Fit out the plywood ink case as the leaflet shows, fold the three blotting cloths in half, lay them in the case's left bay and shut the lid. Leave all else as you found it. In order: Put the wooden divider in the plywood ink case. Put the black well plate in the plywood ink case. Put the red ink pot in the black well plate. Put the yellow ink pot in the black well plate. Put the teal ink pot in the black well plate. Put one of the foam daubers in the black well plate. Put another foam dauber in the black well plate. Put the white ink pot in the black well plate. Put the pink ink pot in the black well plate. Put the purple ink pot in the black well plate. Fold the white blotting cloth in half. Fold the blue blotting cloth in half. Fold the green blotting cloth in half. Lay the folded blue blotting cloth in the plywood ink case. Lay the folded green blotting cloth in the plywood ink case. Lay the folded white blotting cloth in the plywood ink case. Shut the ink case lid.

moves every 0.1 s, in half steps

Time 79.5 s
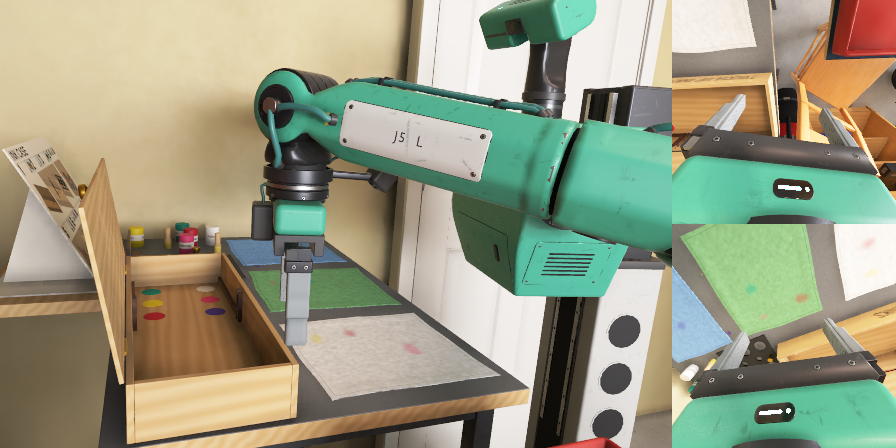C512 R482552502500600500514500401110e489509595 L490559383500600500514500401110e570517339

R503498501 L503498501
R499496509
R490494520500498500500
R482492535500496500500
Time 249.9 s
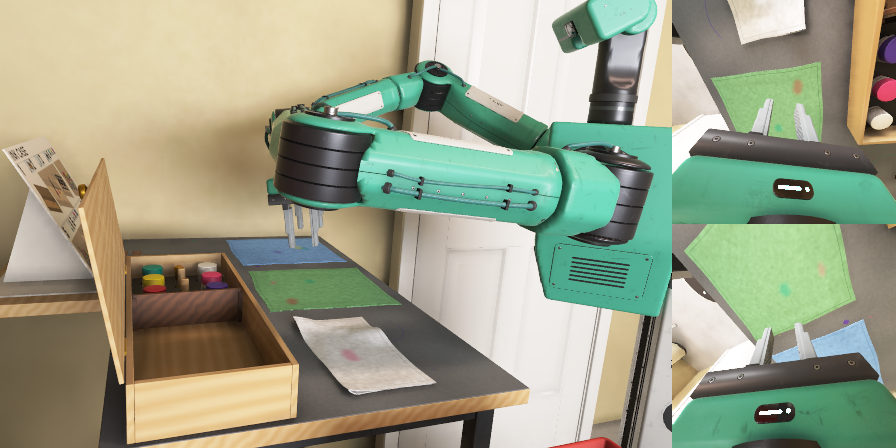C512 R488565534513599498401513502032e557482582 L487566492514599499401514501032e496517400

R476500575499488504503e505516528 L494496578499488504503e482490575
R476500575501490504500e504516524 L494496580500488506500e489488577
R476498575501490504500e504518524 L494496578500490506500e489492577
R478498574499488504500e504520526 L494500578501490504500e491498576
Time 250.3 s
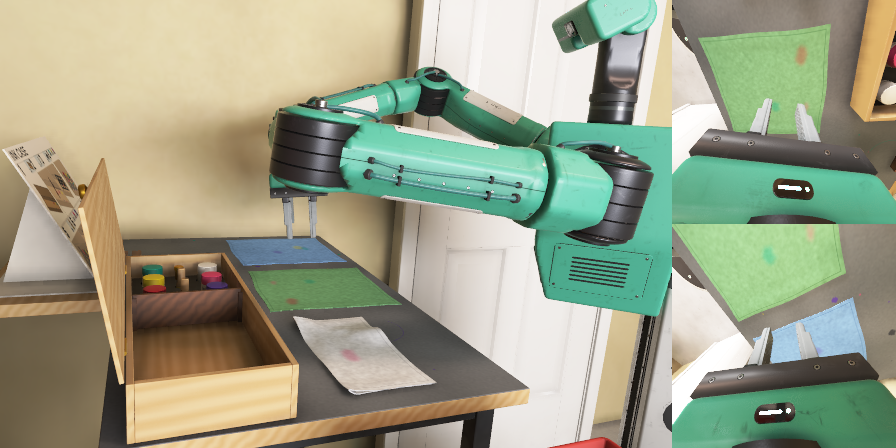C512 R483565550511599499401510494035e559485588 L485565509510599499401510493035e493515416

R476498575500488506500 L492500578501488504500
R476500575500488506500 L492498578499488504500
R476500575501488504500 L494496578500488506500
R476498575501488504500 L494498578502488506500
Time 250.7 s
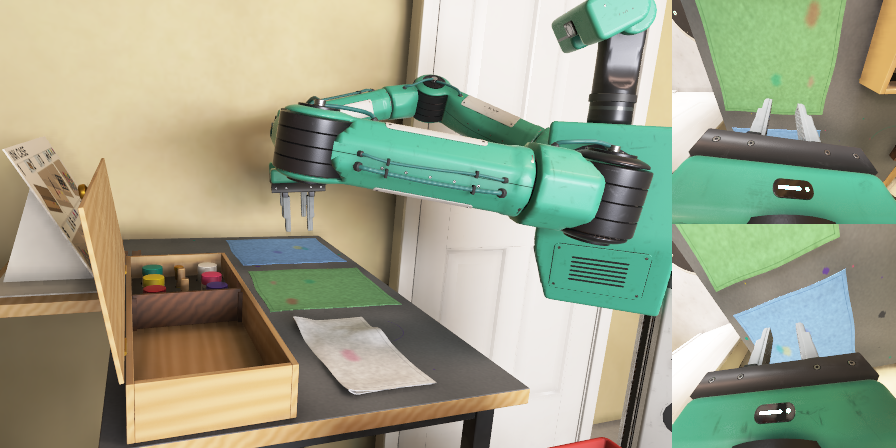C512 R477566566507600500401507485035e560489594 L483565526507600500402507484035e492514432

R477498573499488504503e495524510 L494498578501488504503
R477498573499488504500 L494498578499488504500
R475498573501488504500 L494498578500490506500e515494586
R475498573501490504500 L491498576500490506500e519496584
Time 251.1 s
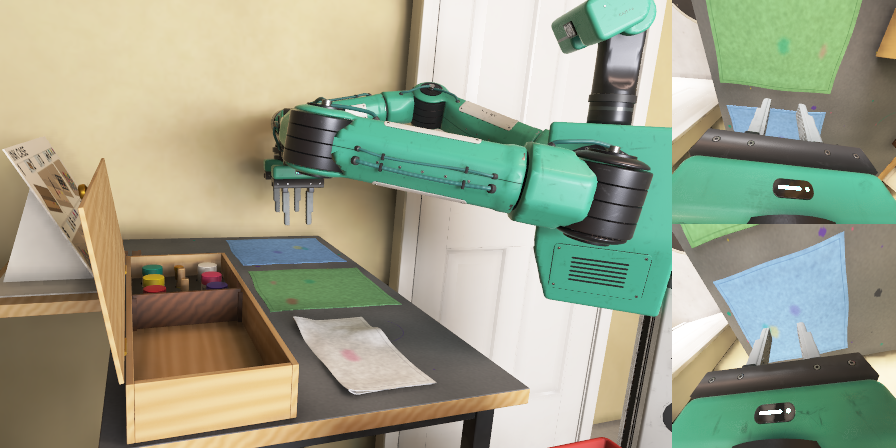C512 R471566582505600500403505476038e560493596 L480565542505600500403504476038e494513449

R477498573499490504500 L491498576501488504500e523498583
R477498573500488506500 L493498576501488504500
R477500571502488506500 L492498574502488506500
R480498561501490504500 L494498565500490506500
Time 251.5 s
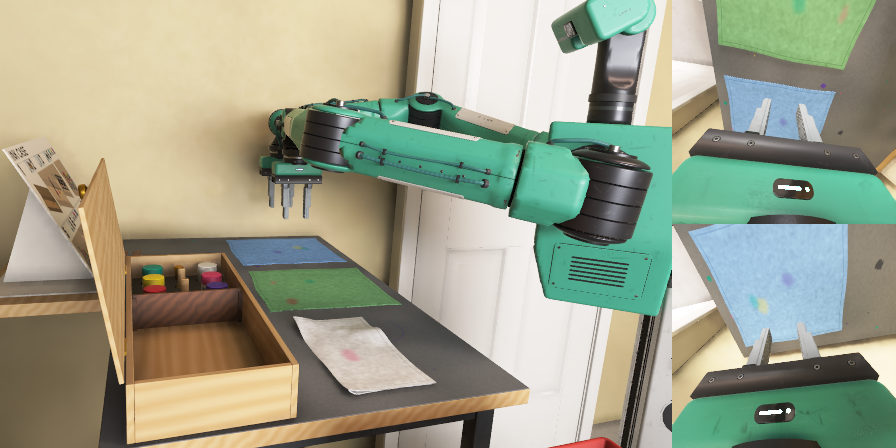C512 R466566597501600500405501468038e559499598 L478565558502600500405502468038e500513466

R484498549501492502503 L496498552501492504503
R488498535501494502500 L497498537501494502500
R493498523501496502500 L497498524501496502500
hold
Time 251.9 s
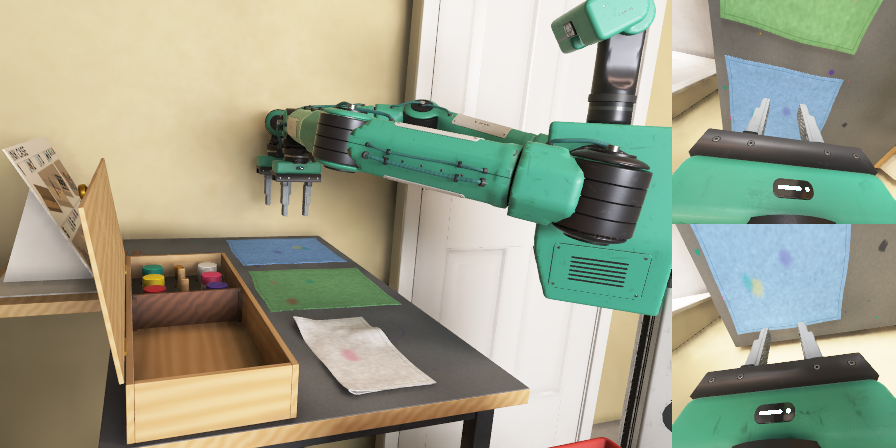C512 R463566605500600499407500464041e556504596 L477565566501600499407500464041e505514477

R503498501
L503498497
hold
hold
L501498497
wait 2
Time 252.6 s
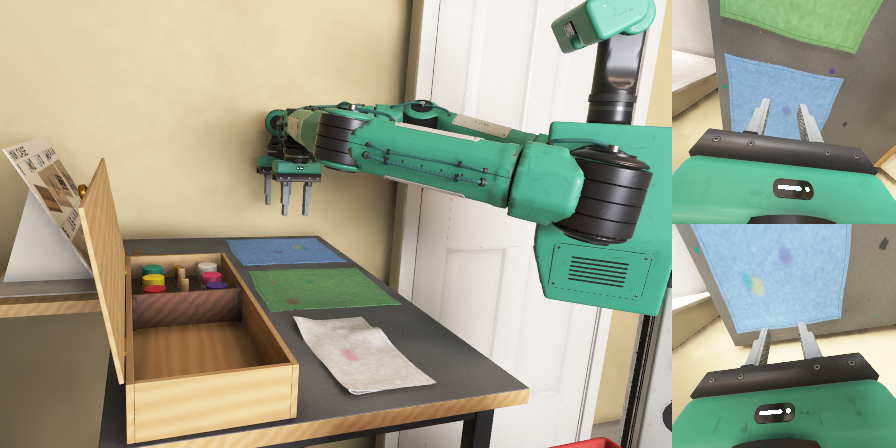C512 R463566605500600500407500464041e556504596 L477565566500600500407500464041e505514477

hold
hold
hold
R503496495 L501498496
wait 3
R503508497 L501508496
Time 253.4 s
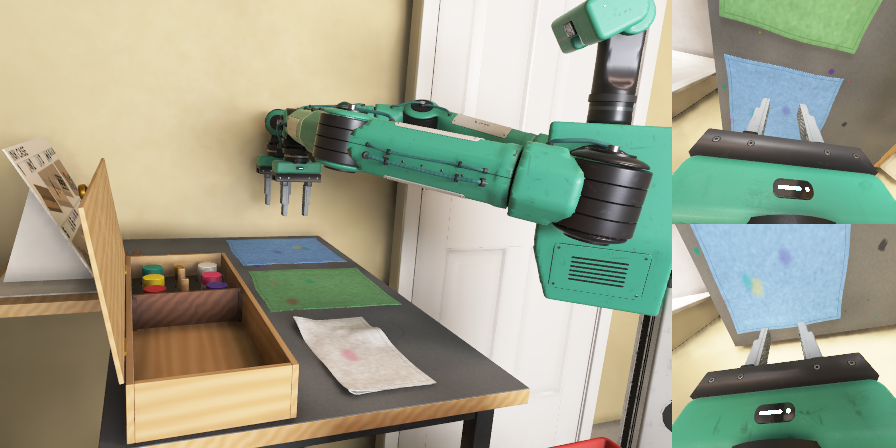C512 R463566604500600500407500464041e556504596 L477565566500600500407500464041e505514477

R503520495 L501518496
R501532496 L501532496
R499540498503500501500 L499540498
R499548498e488528489 L499550496501500502500e499524503
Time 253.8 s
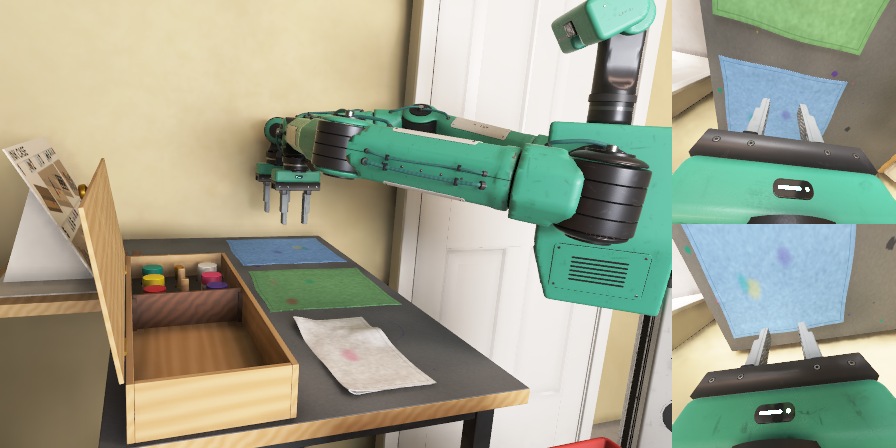C512 R462572604500600500407500464041e556507596 L477572566500600500407500464041e504517477

R501554497 L501554497
R501554497 L501556496
R503554497 L501556497
R503548497 L501548497
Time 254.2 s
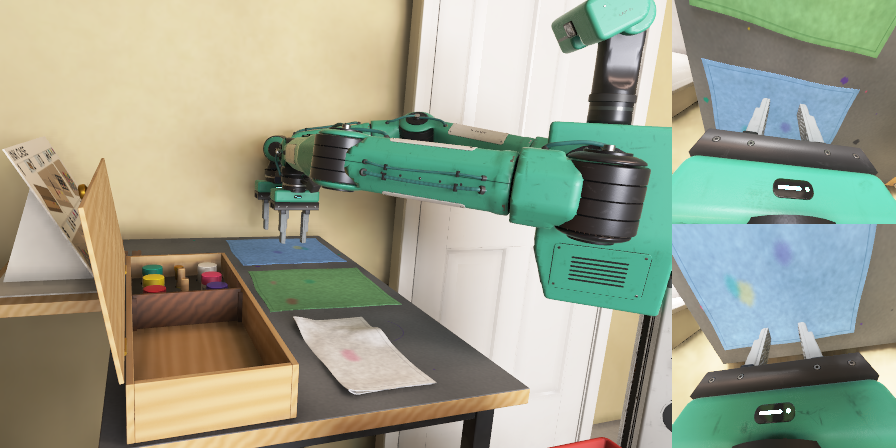C512 R462584604500600500407500464041e555513596 L477584566500600500407500464041e504523476

R503538497 L501538497
R503526497 L501528497
R503516497 L503518497
R504508499 L503508497
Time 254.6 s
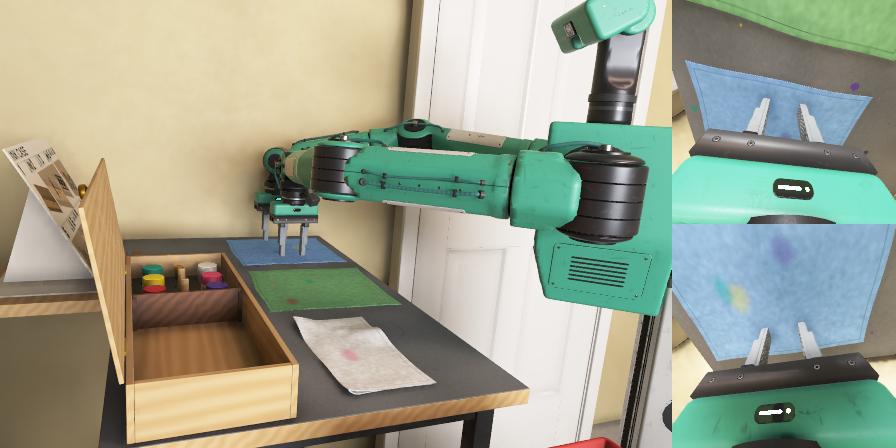C512 R462591604500600500407500464041e554517596 L477591566500600500407500464041e504527477

R504502499
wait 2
R503498497 L501498497
R503500497 L501502497
R503504497 L501504497
